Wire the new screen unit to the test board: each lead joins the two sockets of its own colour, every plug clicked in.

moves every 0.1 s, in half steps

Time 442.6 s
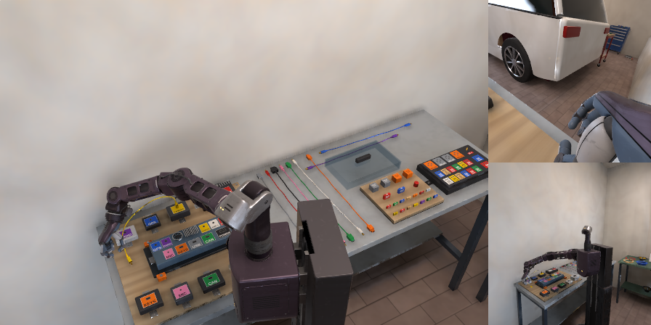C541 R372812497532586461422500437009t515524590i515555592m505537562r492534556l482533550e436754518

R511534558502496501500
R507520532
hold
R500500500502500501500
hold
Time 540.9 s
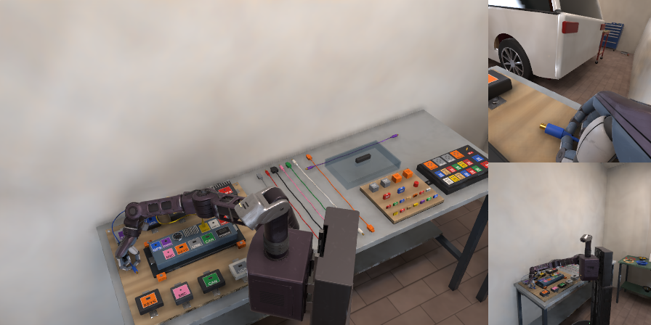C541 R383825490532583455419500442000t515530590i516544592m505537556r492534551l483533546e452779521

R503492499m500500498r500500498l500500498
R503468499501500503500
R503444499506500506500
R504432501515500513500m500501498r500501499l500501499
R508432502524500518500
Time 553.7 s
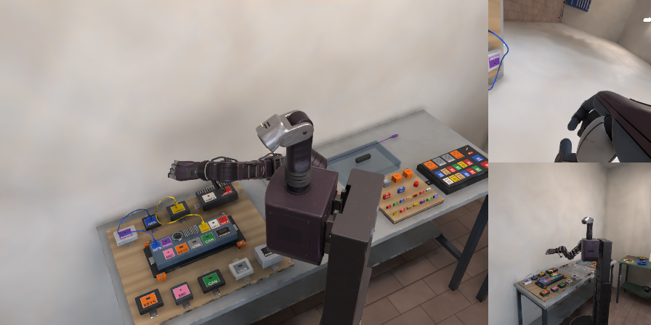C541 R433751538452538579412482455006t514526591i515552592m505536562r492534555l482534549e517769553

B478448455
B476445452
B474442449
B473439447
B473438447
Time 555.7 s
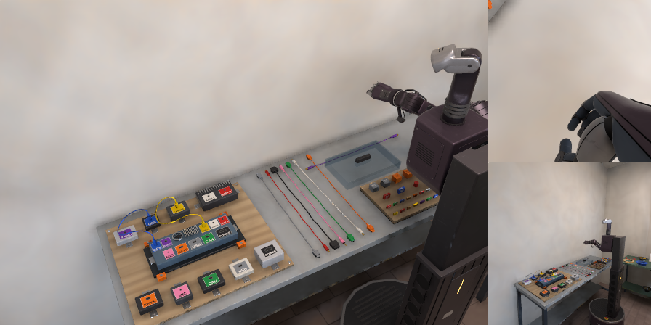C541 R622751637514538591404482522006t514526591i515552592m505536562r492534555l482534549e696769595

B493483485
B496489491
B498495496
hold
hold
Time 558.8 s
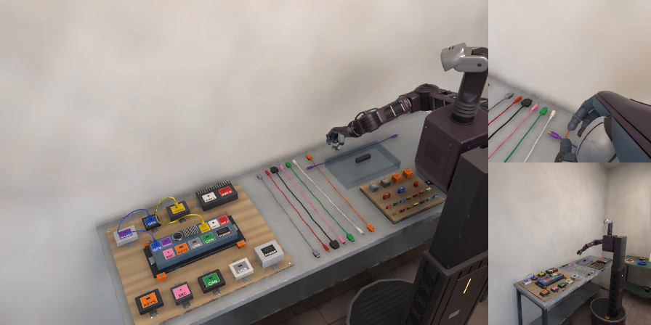C541 R570785596460590482459500591006t514526591i515552592m505536562r492534555l482534549e659742611

hold
hold
hold
R490516518t500498500i499502500
R481534538
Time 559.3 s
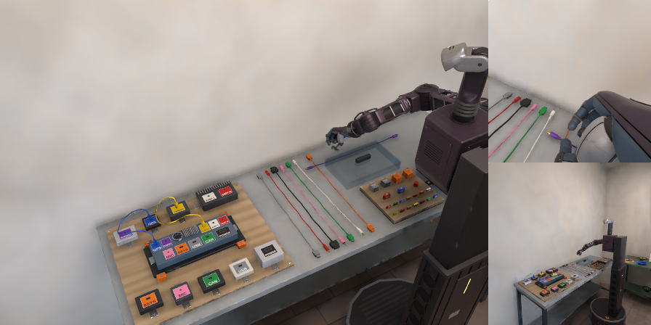C541 R569787598460590482459500591007t514526591i515553592m505536562r492534555l482534549e659742610

R471554558
R468562567
R467568571e482520486
R468572567e475522481
R478582550e474528477
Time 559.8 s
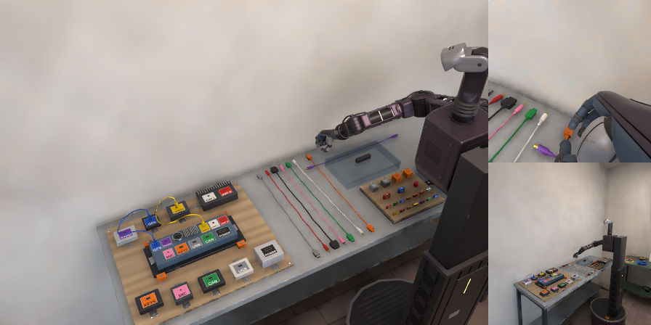C541 R561803614460590482459500591008t514525591i515554592m505536562r492534555l482534549e655747607

R486590529
R494584513
R497568503
R498540499
hold
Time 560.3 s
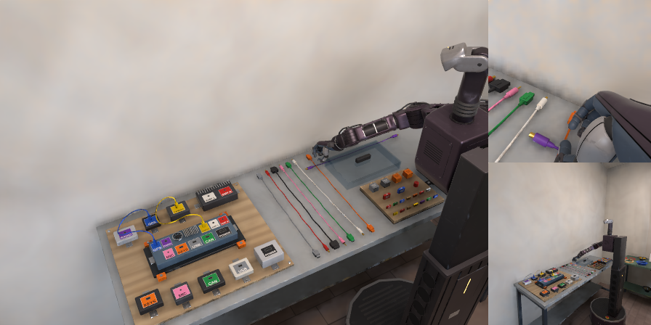C541 R560818617460590482459500591008t514525591i515554592m505536562r492534555l482534549e651756601

hold
hold
R490518497
R483536494500498500500
R479544493
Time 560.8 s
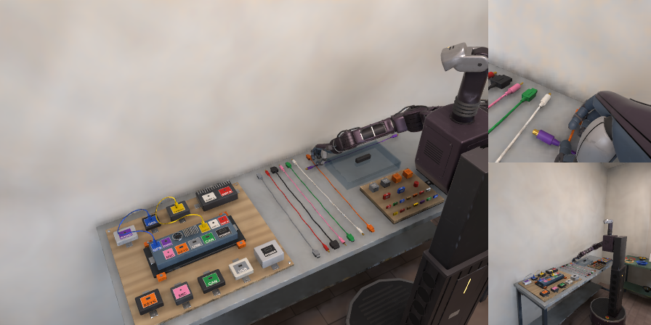C541 R558823616460590482458500591008t514525591i515554592m505536562r492534555l482534549e649758598

R481538494
R487530494
R491522495e486518477
R495514496
hold
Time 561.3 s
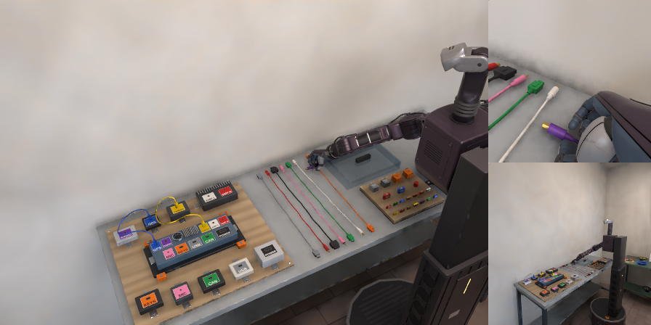C541 R556829615460590482458500591008t514525591i515554592m505536562r492534555l482534549e644762592

hold
hold
Rt500505500i501495500l501499501
hold
Ri501495500
Ri500495500
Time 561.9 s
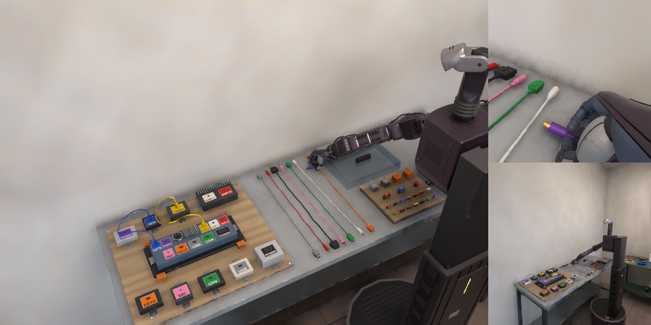C541 R556829615460590482458500591001t514529591i516549592m505536562r492534555l482533550e644762592

Ri500495500
Rt500497500i500497500
Rt501501498i501498498
Rt501505497i501496497m500500497r500500497l500500498
Rt501506497i501495497
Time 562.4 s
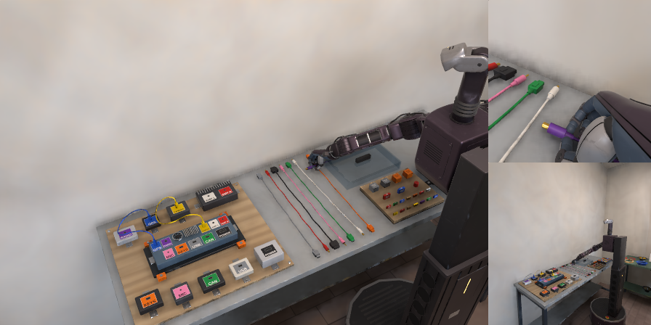C541 R556829615460590482458500591001t515528590i516547591m505536561r492534554l482533549e644762592

Rt500507497i501493497l501500498
Rm500500497r500500498l501501498
Rt500508497i501493496r500500498
Rt501508497i501493496m500500497r500500498l500500498
Rt501508496m500500497r500500498l500500498
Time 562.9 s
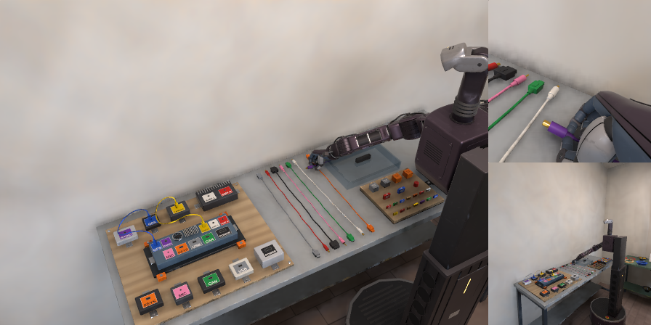C541 R556829615460590482458500591000t514529590i516545591m506537556r492534551l482533546e644762592

Rt501505498i501495498m500500499l500500499
Rt500501499i500499499m500500501r500500501l500500501
Rt500498500i500501500
Rt500496500i500504500
Rt500494500i499508500m500500501r500500501
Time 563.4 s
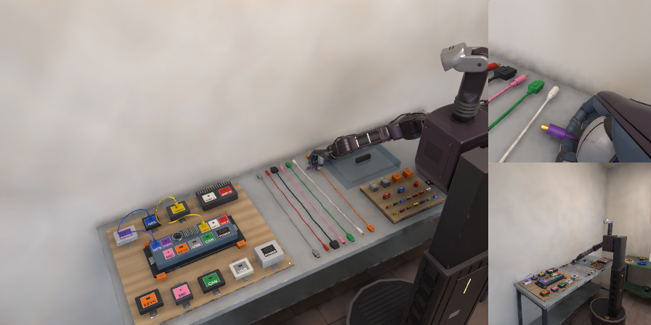C541 R556829615460590482458500591003t514526590i516548591m506537557r492534551l482533546e644762592

Ri499508500m500500503r500500502l500500501
Rt500499500i499505500m500500504l500499502
Rm500500504r500500502l500500503
Rr500500502l500500501
Rl500500501
Rr500500502
Rm500500501
hold
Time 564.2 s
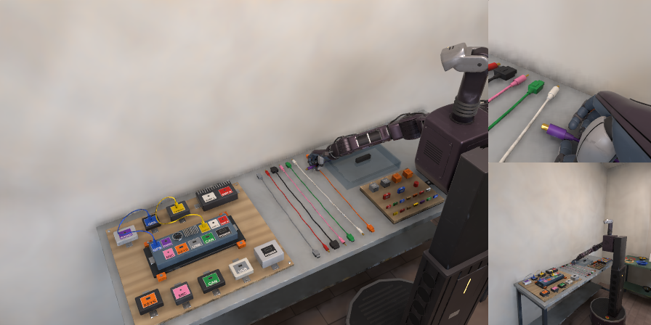C541 R556829615460590482458500591008t514524590i515554591m506536562r492534556l482533549e644762592

Rl501500501
R502500501
R506502502
hold
R504502501
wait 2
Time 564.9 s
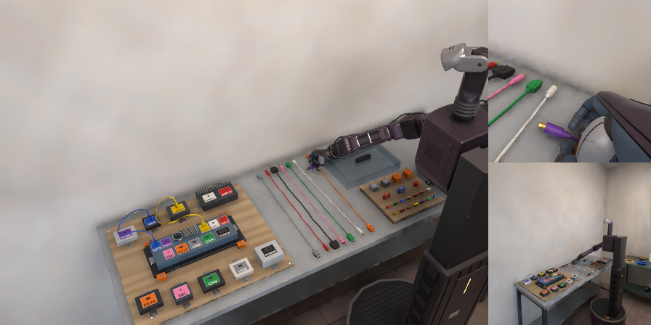C541 R556829615460590482458500591008t514524590i515554591m506536562r492534556l483533550e645762593

Rt500502500i500498500
Rt500505500i500495500
hold
Ri500495500
Ri500495500
Ri500495500
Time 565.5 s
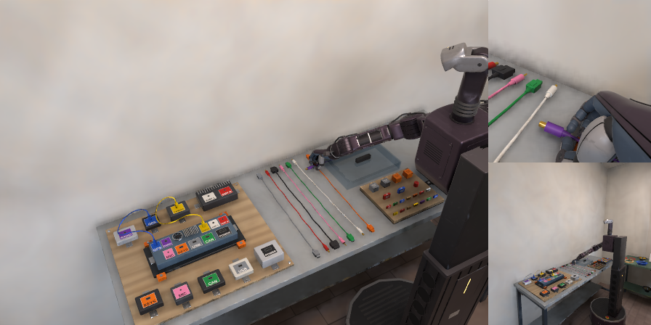C541 R556829615460590482458500591000t514529590i515548592m506536562r492534556l483533550e645762593

Rt500502500i500495500
Rt500499500i500499500
Rt501504498i501496497m500500499r500500499l500500499
Rt502508495i502492494m500500497r500500497l500500498
Rt502511494i502490493
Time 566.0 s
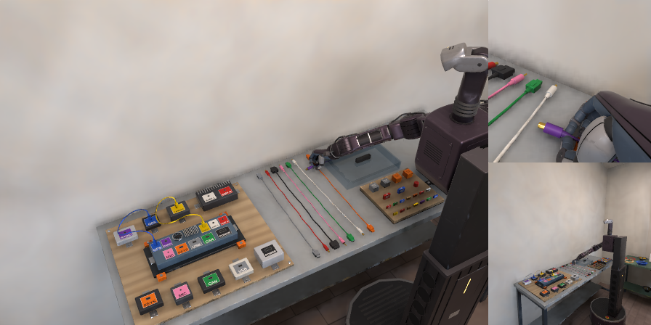C541 R556829616460590482458500591000t515530590i516545591m506536561r492534555l482533549e645762593

Rt501507497i501493496m500500497l501500498
Rt500504498i499496498m500500497r500500498l501500498
Ri500496498r500500498
Rm500500497r500500498l500500498
Rr500500498l500500498
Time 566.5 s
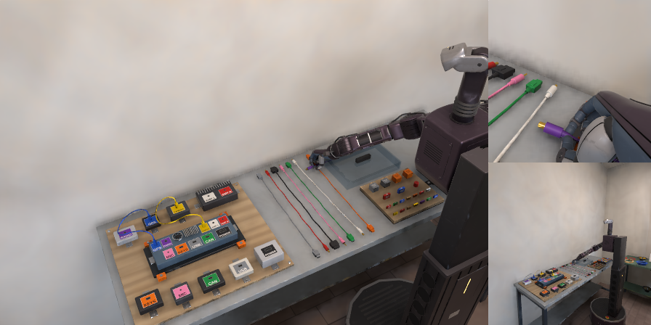C541 R556829615460590482458500591000t515530590i516544591m506536557r492534551l483533546e645762593

Rt501505498
Rt501502499i500500499m500500501r500500501l500500501
Rt500497500i499506500m500500505r499500503l500500503
Rt500495501i499509501
Rt499494501i498509501m500500505r500500502
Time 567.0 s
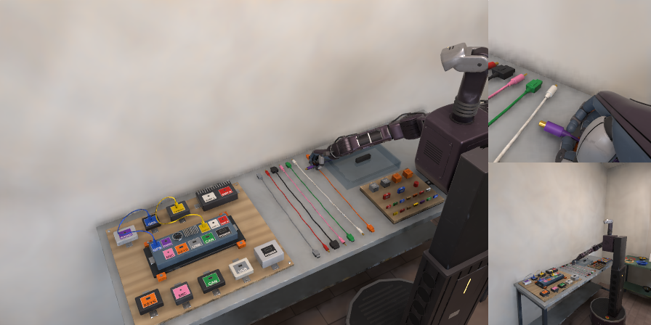C541 R556829615460590482458500591003t515528590i515550591m506536559r492534553l482533548e645762593

Rt500497501i499505501r500500502l500500502
hold
Rr500500502
Rl500500501
hold
Ri500500499
hold
hold
R499500497
Ri500500501
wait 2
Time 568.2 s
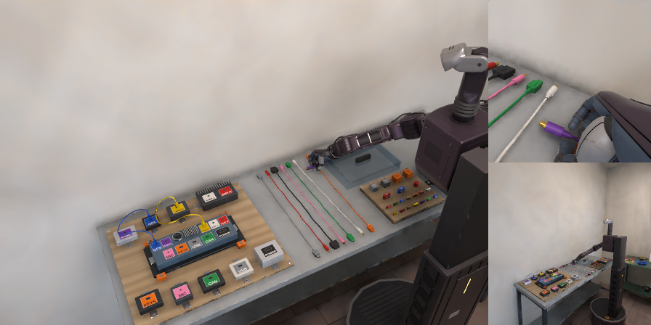C541 R556829615460590482458500591008t515525591i515555592m506536562r492534556l482533550e645762593

hold
Rt500504500i501495500
hold
Rt500504500i501494500
Ri500495500
Ri500495500
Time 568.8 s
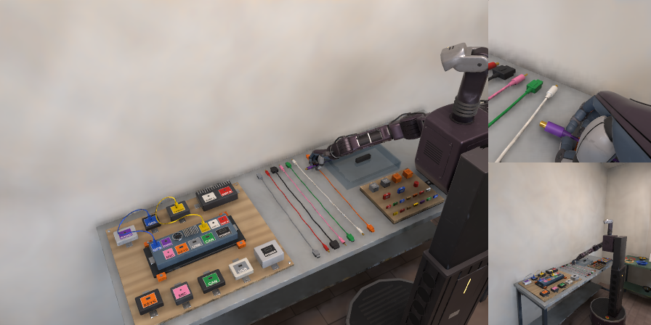C541 R556829615460590482458500591000t515529591i515547592m506536562r492534556l482533550e645762593

Rt500502500i501495500
Rt500499499i500499499
Rt500504497i501496496m500500499r500500499l500500499
Rt501509495i502492494m500500497r500500497l501500498
Rt501512494i502490494
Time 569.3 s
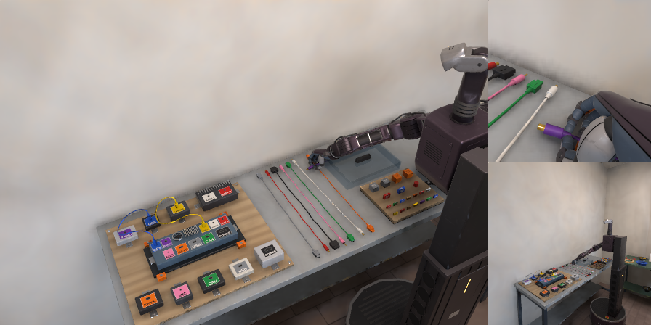C541 R556829615460590482458500591000t514530589i519544591m506536560r492534554l482533549e645762593

Ri500490494m500500497r500500497l501500498
Rm500500497l501500498
Rt502509496i500491495r500500498
Rt502505498i500494497m500500497r500500498l500500498
Rt502504499i500495498r500500498l500500498
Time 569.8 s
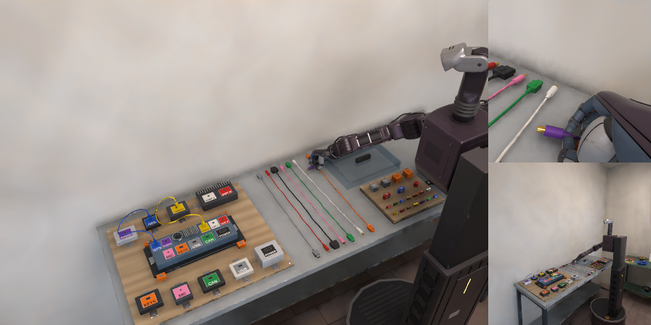C541 R556829615460590482458500591000t513530590i516544591m506536556r492533551l483533546e645762593

Rm500500498
Rt501502499i500499499m500500501r500501500l500500501
Rt501498500i500505500m500499503r500500503
Rt501495500i499509500m499500507l500500503
Rt501495500i499509500r500499503l500500503
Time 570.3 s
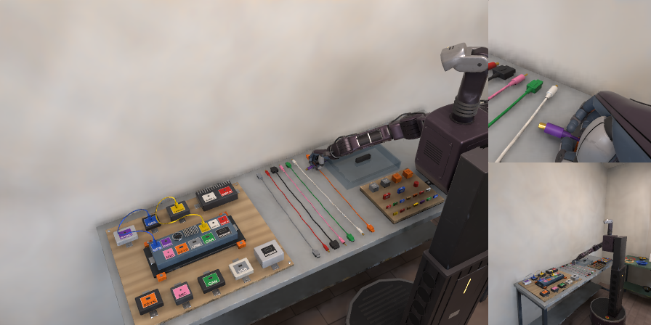C541 R556829615460590482458500591004t515527590i515551591m505536560r492533553l482533547e645762593

Rt500496500
Rr500500502
Rl500500501
Rl500500501
Ri500499500r500501501
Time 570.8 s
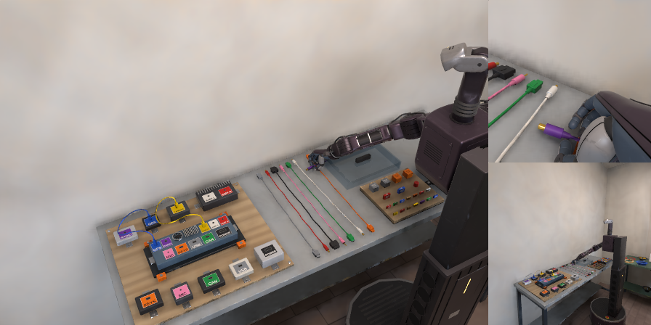C541 R556829615460590482458500591009t515524590i515555592m505536562r492533555l482533549e645762593

hold
hold
R508482502
R517460507
R524448512
R522454509
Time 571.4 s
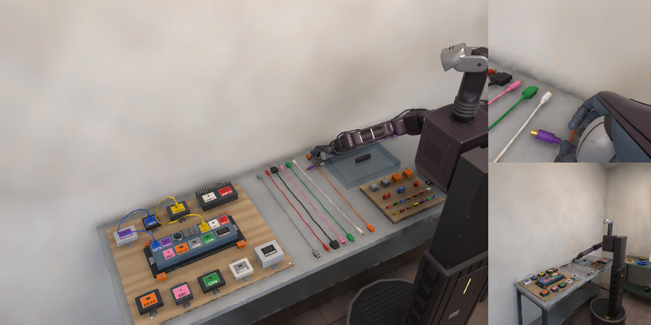C541 R559822617460590482458500591009t515524590i515554592m505536562r492534556l482533550e649760597

R515470505
hold
hold
hold
R498486499t500498500i500502500
